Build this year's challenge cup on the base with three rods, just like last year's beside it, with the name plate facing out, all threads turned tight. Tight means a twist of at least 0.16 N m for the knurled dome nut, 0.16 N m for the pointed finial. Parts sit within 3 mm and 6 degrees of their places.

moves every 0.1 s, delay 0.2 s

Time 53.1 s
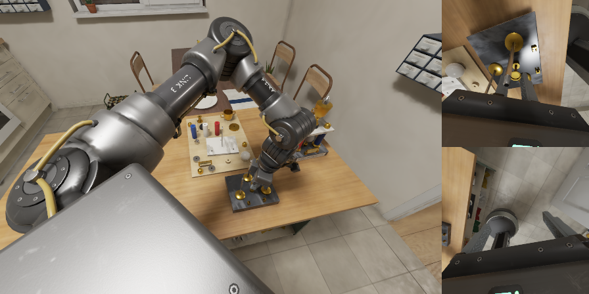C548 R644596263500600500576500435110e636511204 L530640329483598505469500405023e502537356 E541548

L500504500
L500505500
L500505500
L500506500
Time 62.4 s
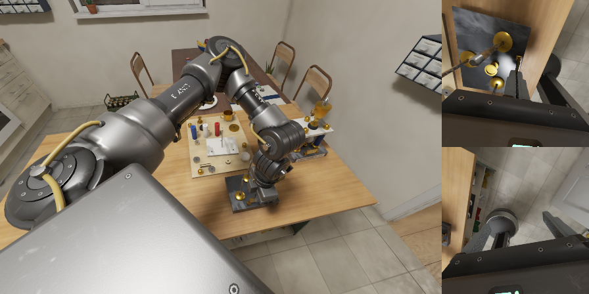C548 R644597263500600500576500435110e637512204 L532645317500600500520500402002e500546359 E541548

L500506500
L500505500
L500505500
hold
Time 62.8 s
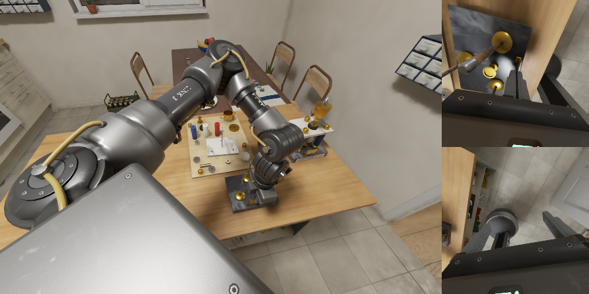C548 R644597263500600500576500435110e637512204 L532648317500600500520500402002e500548359 E541548

L500502500
L500500500
hold
hold
hold
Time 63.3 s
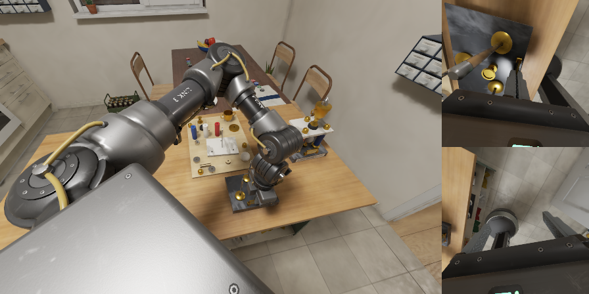C548 R644597263500600500576500435110e637512204 L532649317500600500520500402002e500549359 E541548

hold
hold
L500500500500500500510
L500500500500500500509
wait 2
L500499500
L499492500
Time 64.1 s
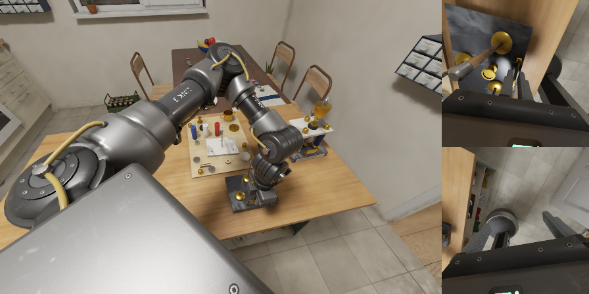C548 R644597263500600500576500435110e637512204 L532649317500600500520500402011e500549359 E541548

L500483500
L500468500
L500455500
L500444500
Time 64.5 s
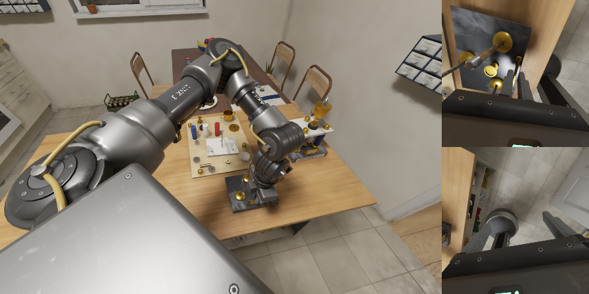C548 R644597263500600500576500435110e637512204 L532643317500600500520500402011e500544359 E541548

L500442500500500500500
L501446504e483455496
L502456512500500500540e481463497
L505476528500500500540e479481503
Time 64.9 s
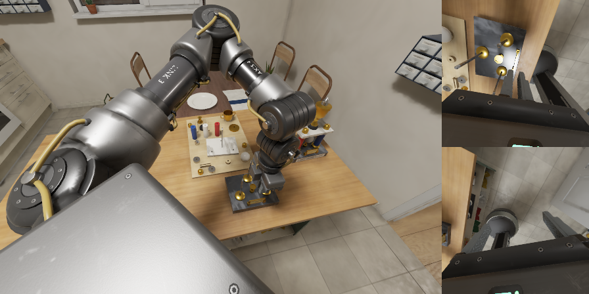C548 R644597263500600500576500435110e637512204 L532621318500600500520500402011e494527358 E541548

L508495543500500500540
L511513557499500501534
L511522564
L508526564500500500500
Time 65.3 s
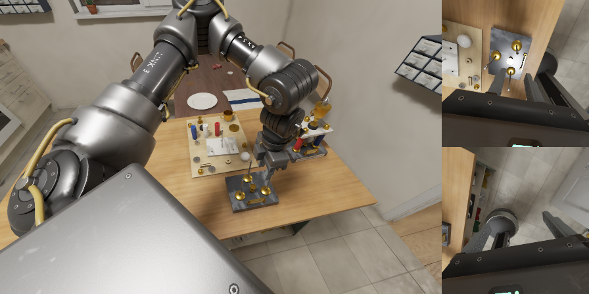C548 R644597263500600500576500435110e637512204 L535617332500600500519500402051e487524361 E541548

L501528562
L490531558e484519510
L480534555
L476537547
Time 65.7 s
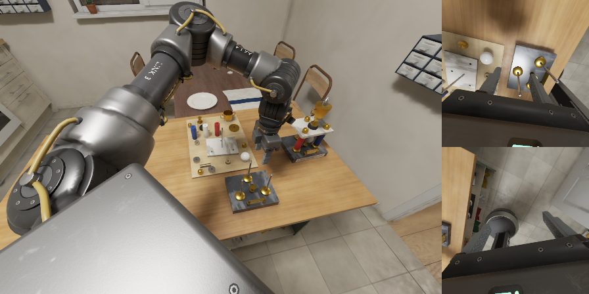C548 R644597263500600500576500435110e637512204 L535629358500600499520499402059e481533365 E541548

L478536538
L486530524
L493521512
L498510503
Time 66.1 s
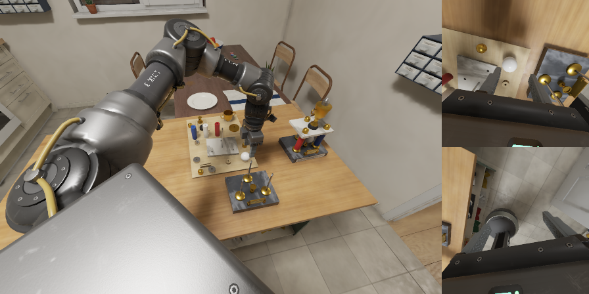C548 R644597263500600500576500435110e637512204 L528642371500600499519499402059e475541368 E541548

hold
hold
L500500500
hold
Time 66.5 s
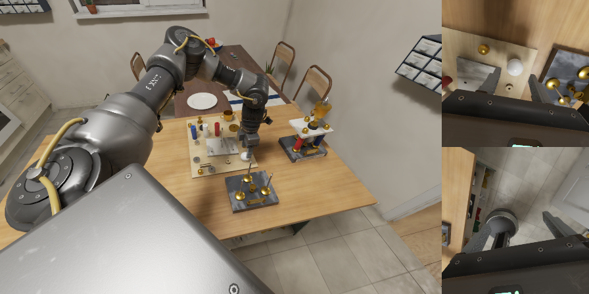C548 R644597263500600500576500435110e637512204 L528643372500600500519500402059e475543368 E541548

L500503500
L500509500
L500517500
L500525500
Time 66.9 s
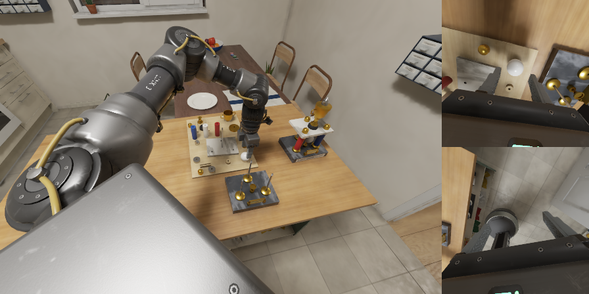C548 R644597263500600500576500435110e637512204 L528645372500600500519500402059e475544368 E541548

L500526500
L499520500
L500510500
L500504500
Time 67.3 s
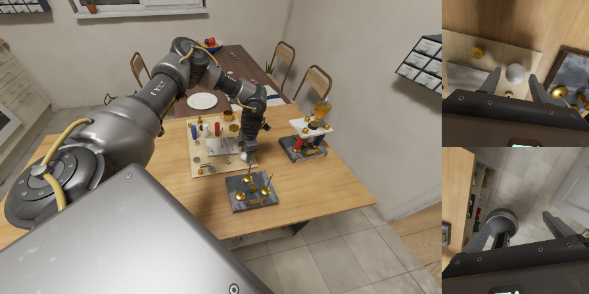C548 R644597263500600500576500435110e637512204 L528654372500600500519500402059e477550368 E541548

hold
hold
L500500500500500500493
hold
hold
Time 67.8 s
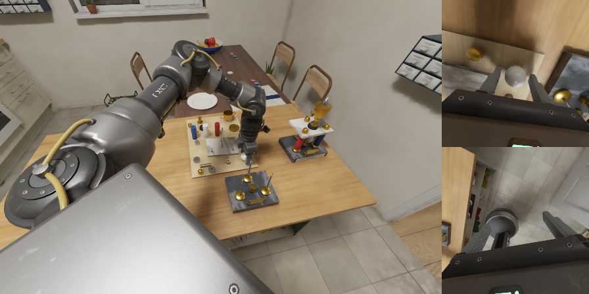C548 R644597263500600500576500435110e637512204 L528655372500600500520500402059e477551368 E541548

hold
L500499500500500500493
hold
L500500500500500500493
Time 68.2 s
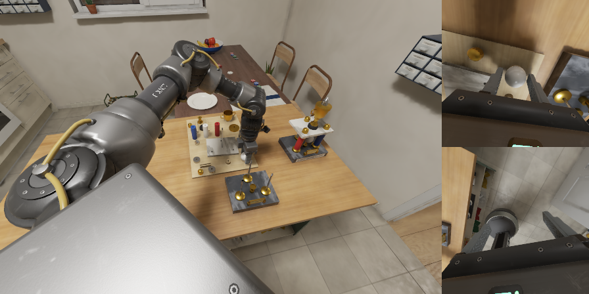C548 R644597263500600500576500435110e637512204 L528655372500600500520500402045e477551368 E541548

hold
L500500500500500500493
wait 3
L500491500
L500481500
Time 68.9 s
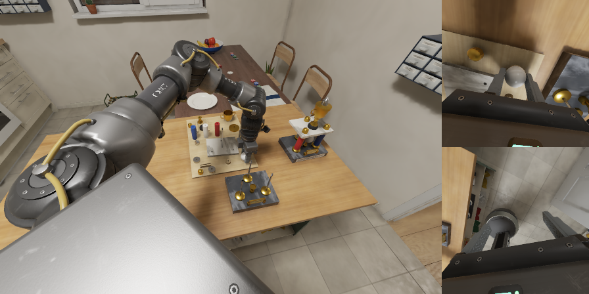C548 R644597263500600500576500435110e637512204 L528655372500600500520500402041e477551368 E541548

L500464500
L499451499
L500440499e489459497
L499438498e492456494
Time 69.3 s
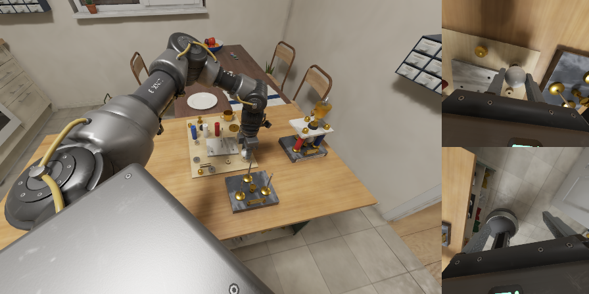C548 R644597263500600500576500435110e637512204 L528643372500600500520500402041e474543368 E541548

L500443491e493461493
L501451480
L503466461
L504479445
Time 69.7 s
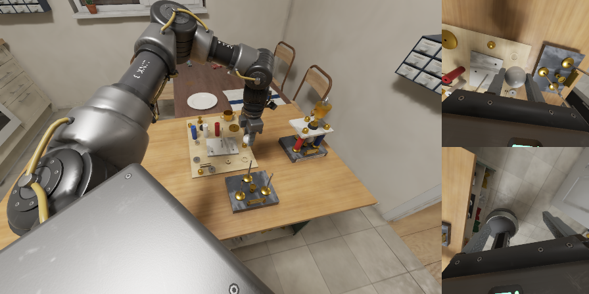C548 R644597263500600500576500435110e637512204 L528621369500600500520500402041e471528366 E541548

L504488432
L504492428
L504500433
L503509444e530500491
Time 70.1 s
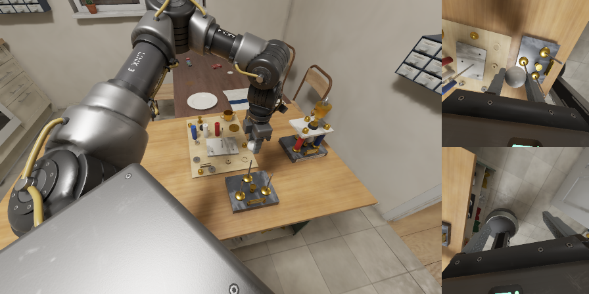C548 R644597263500600500576500435110e637512204 L529614345500600501520500402041e475523364 E541548

L502525463499499500500
L501538480
L500546493
L500546499
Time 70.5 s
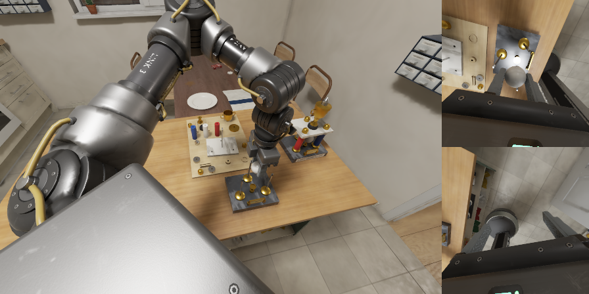C548 R644597263500600500576500435110e637512205 L530622330500600500520500402041e485527362 E541548

L500537500
L499525499
L500512499
hold
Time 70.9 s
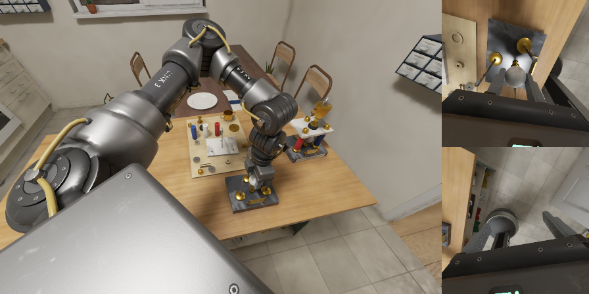C548 R644597263500600500576500435110e637512204 L530637329500600500520500402041e489539363 E541548

hold
hold
L500500500
L499502500
L499503500
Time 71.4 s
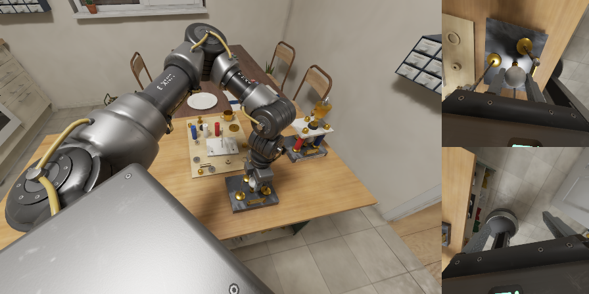C548 R644597263500600500576500435110e637512204 L530638329500600500520500402041e489540363 E541548

L499504501
L500505501
L500505500
L500505499
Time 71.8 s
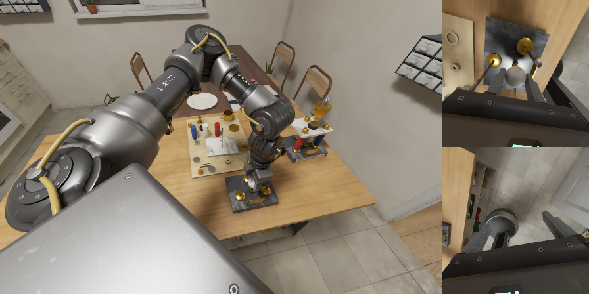C548 R644597263500600500576500435110e637512204 L530640329500600500520500402041e489542364 E541548

L500504500
L500503500
hold
hold
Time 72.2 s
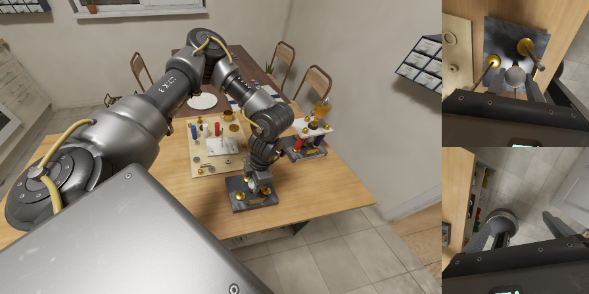C548 R644597263500600500576500435110e637512204 L530641329500600500520500402041e489543364 E541548

L500501500500500500510
hold
hold
hold
L500498500
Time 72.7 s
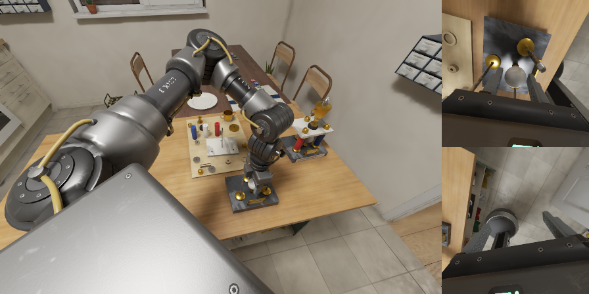C548 R644597263500600500576500435110e637512204 L530642329500600500520500402051e489543364 E541548

L500492500
L500483500e500484497
L500469500
L499458500
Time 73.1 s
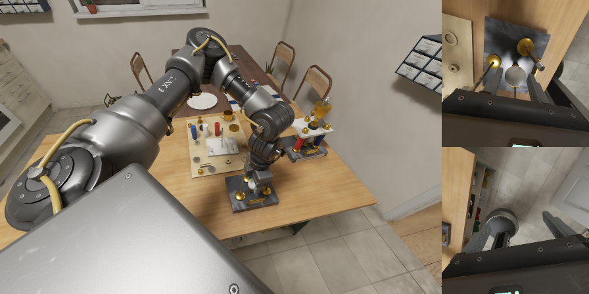C548 R644597263500600500576500435110e637512204 L530639329500600500520500402051e489541363 E541548

L498453504
L497456512500500500493
L494470528
L491487543
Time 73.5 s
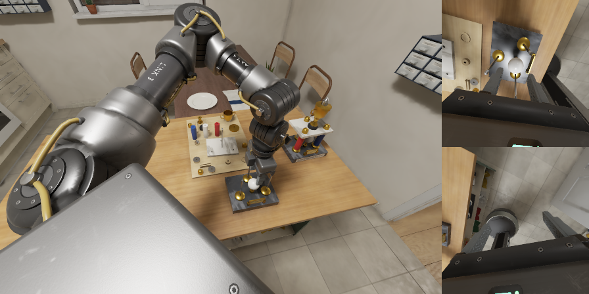C548 R644597263500600500576500435110e637512204 L529621332501600500520500402051e484528363 E541548

L488502557e468500508
L487508564e470506508
L486511567e472510508
L486511567e477512507
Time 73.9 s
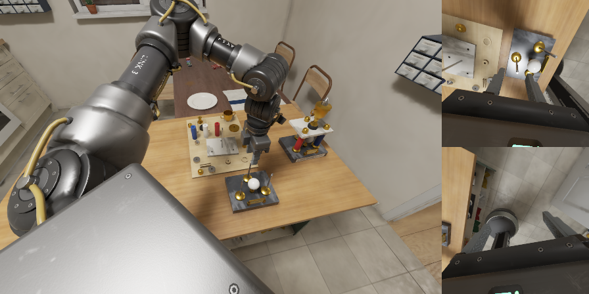C548 R644597263500600500576500435110e637512204 L525621353500600499520499402044e472527366 E541548

L484512566e483510505
L482513565
L477514562501501500500
L471514560
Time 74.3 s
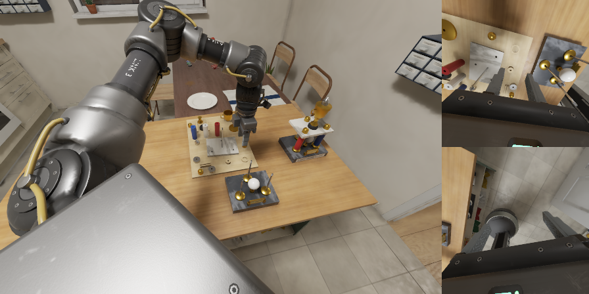C548 R644597263500600500576500435110e637512204 L519625379500600499520499402044e464531368 E541548

L465515557
L461516554e483517504
L461515551e487519504
L464514548
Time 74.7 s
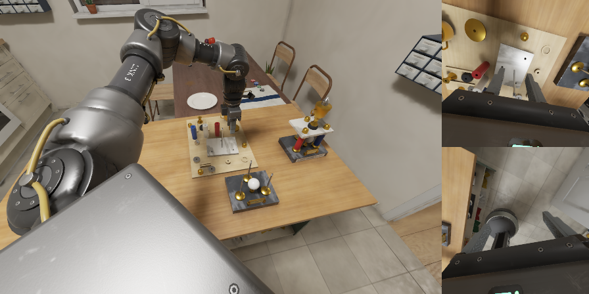C548 R644597263500600500576500435110e637512204 L507630398500600499519499402044e458536370 E541548

L473510537
L482508525e498514502
L492503511
L496501504
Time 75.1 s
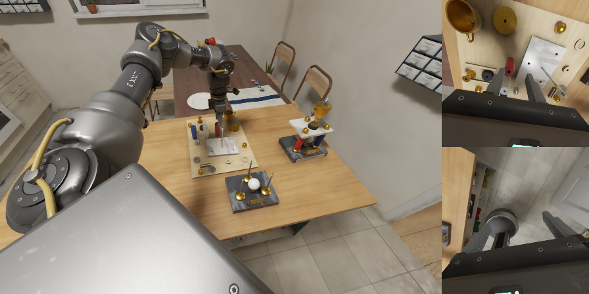C548 R644597263500600500576500435110e637512204 L496635412500600499519499402044e457542370 E541548

hold
hold
hold
L500508500
L500516500
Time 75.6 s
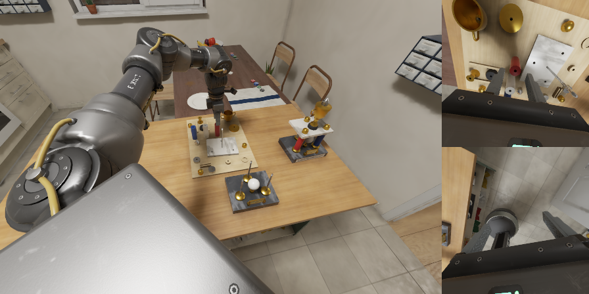C548 R644598263500600500576500435110e637512204 L495635414500600500520500402044e457544371 E541548

L499527500
L500531501
L500527500
L500518500
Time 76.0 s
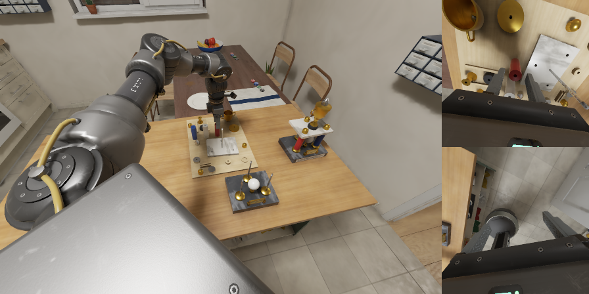C548 R644598263500600500576500435110e637512204 L495644414500600500520500402044e458549371 E541548

L500508500
L500503500
hold
L500500499500500500493
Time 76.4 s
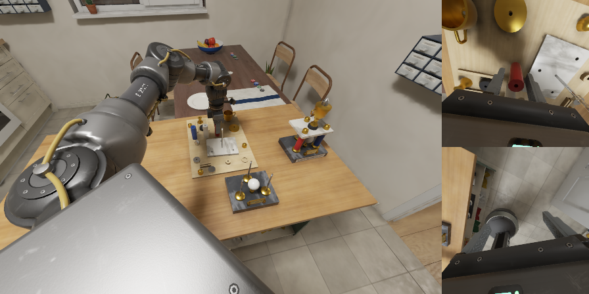C548 R644598263500600500576500435110e637512204 L495649414500600500520500402044e459553371 E541548

hold
hold
L500500500500500500493
L500500500500500500493
L500500500500500500493
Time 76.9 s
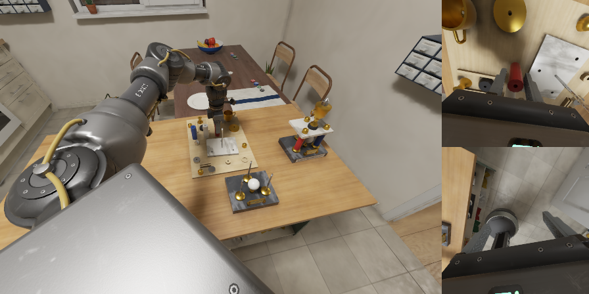C548 R644598263500600500576500435110e637512204 L495649414500600500520500402033e459553371 E541548

L500500500500500500493
L500500500500500500493
hold
L500500500500500500493
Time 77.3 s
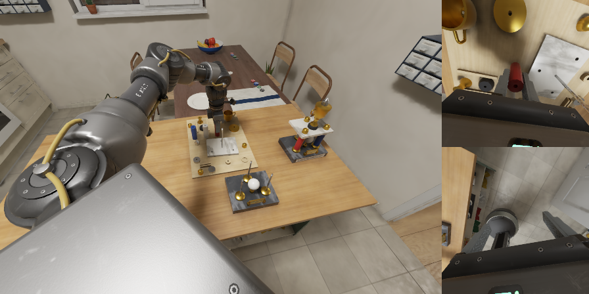C548 R644598263500600500576500435110e637512204 L495649414500600500520500402025e459553371 E541548

L500500500500500500504
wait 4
L500492500
L500483499
L503468497
L507459492
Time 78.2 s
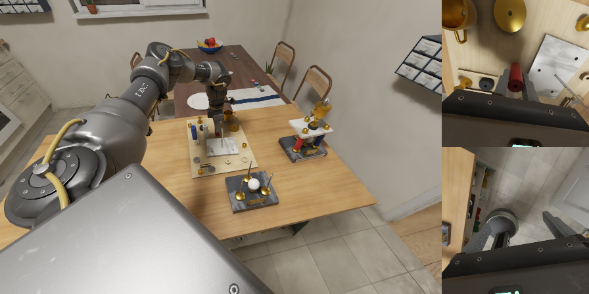C548 R644598263500600500576500435110e637512204 L495646414500600500520500402025e458551371 E541548

L518456482
L529461471
L539467462
L543471456
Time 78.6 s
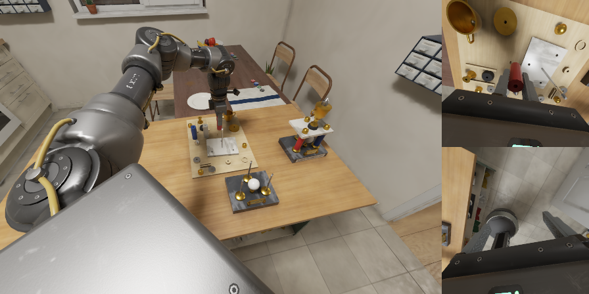C548 R644598263500600500576500435110e637512204 L501631408500600500520500402025e457541370 E541548

L540474451e515475494
L533476446e512473493
L519479440e502476494
L509482435e498477494
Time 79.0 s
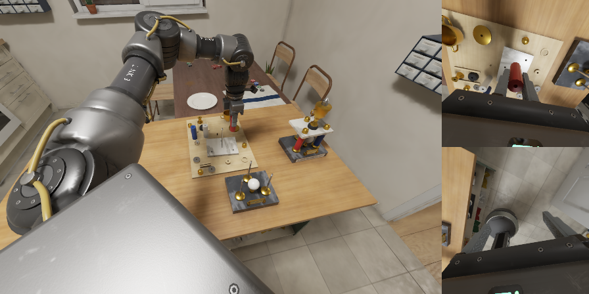C548 R644597263500600500576500435110e636511204 L517619387500600500520500402025e461532368 E541548

L502484432e497478494
L499486430499499500500
L499486429
L499486429
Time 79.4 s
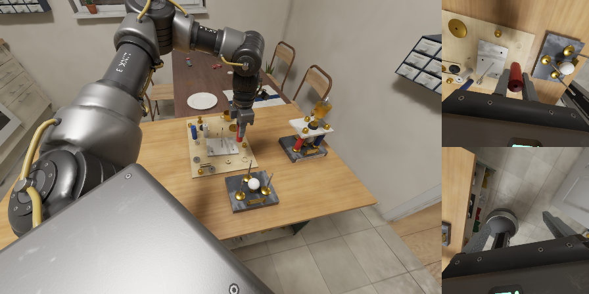C548 R644597263500600500576500435110e637512204 L518614364500600501520501402025e461524366 E541548

L499485429
L499487431e524481490
L499493440
L499500450
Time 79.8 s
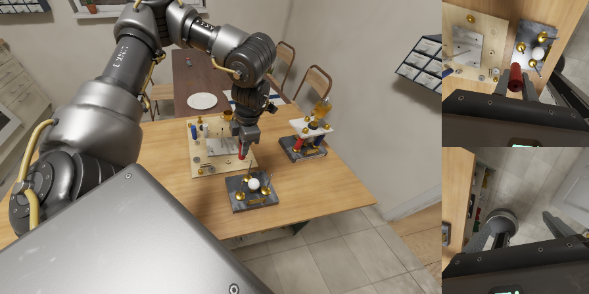C548 R644597263500600500576500435110e637512204 L518608338500600501520501402025e466519364 E541548

L499506468
L500509483
L500507494
hold
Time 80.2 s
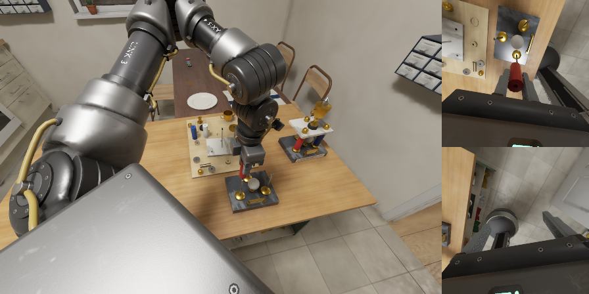C548 R644598263500600500576500435110e637512204 L518610324500600500520500402025e475517361 E541548

hold
hold
L500500500
L500502501
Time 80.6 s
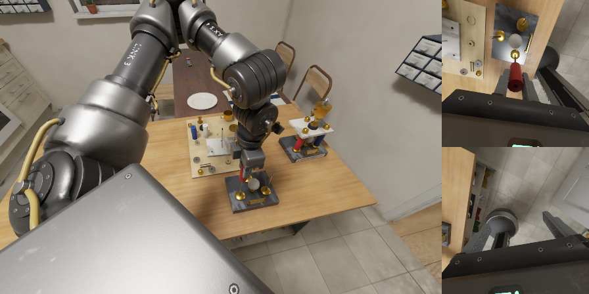C548 R644597263500600500576500435110e637512204 L518611323500600500520500402025e476518361 E541548

L499503501
L499504501
L499505500
L500506500
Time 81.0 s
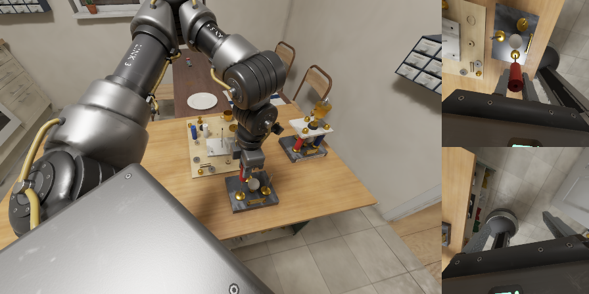C548 R644597263500600500576500435110e637512204 L518612324500600500520500402025e476518362 E541548

L500506499
L500506500
L500506500
L500505500
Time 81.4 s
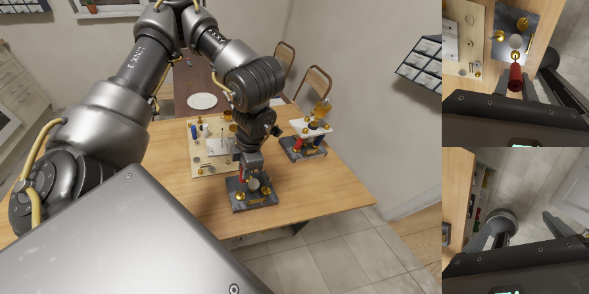C548 R644597263500600500576500435110e637512204 L518614324500600500520500402025e477520362 E541548

L500504500
hold
hold
hold
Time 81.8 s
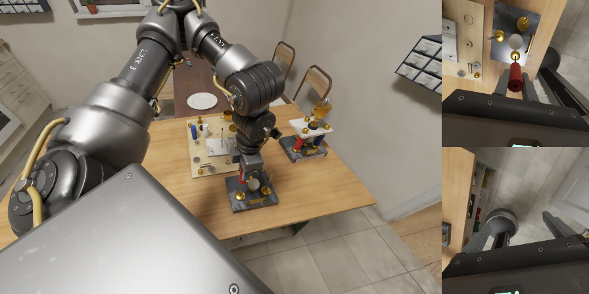C548 R644597263500600500576500435110e637512204 L518616324500600500520500402025e478522363 E541548

L499507500
L499515500
L500527500
L500534500e512527504
L500540500e512531504
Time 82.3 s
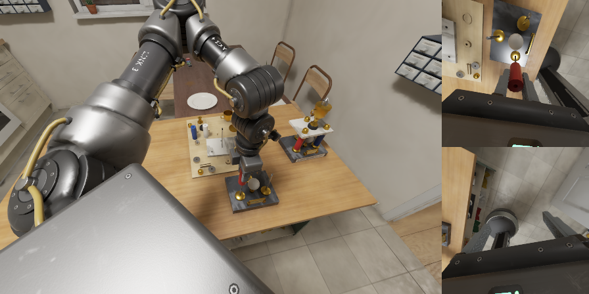C548 R644597263500600500576500435110e637512204 L518621324500600500520500402025e479526364 E541548

L500539500
L500535499
L500527500
L499518500
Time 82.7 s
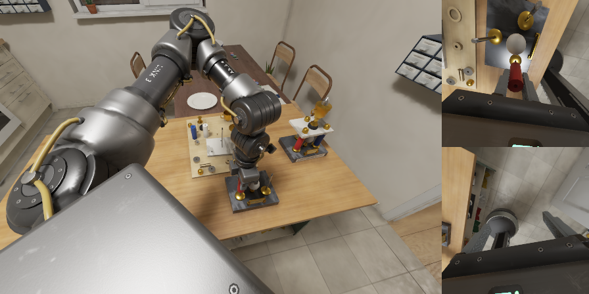C548 R644597263500600500576500435110e636511204 L518635324500600500520500402025e483538365 E541548

L500509500
hold
hold
hold
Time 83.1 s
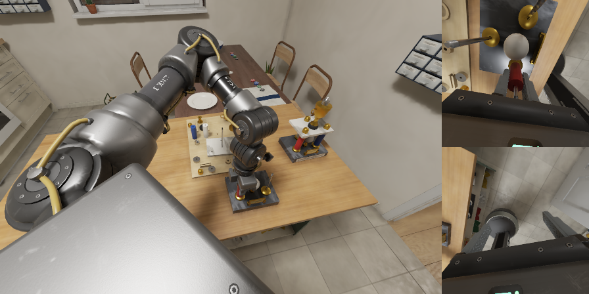C548 R644597263500600500576500435110e637511204 L518640324500600500520500402025e484543366 E541548

hold
L500501500500500500510
L500501500500500500509
hold
hold
